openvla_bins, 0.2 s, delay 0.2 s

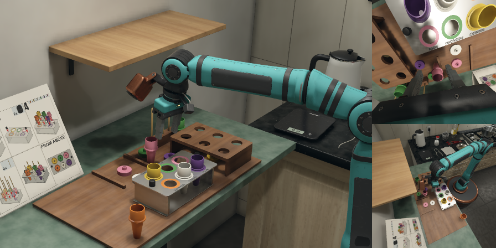R -59 24 1883, -18 84 52, -69 27 -67, 56. Camera 1885, 4 -90 -43

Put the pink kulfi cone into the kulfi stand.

124 128 132 130 125 128 130
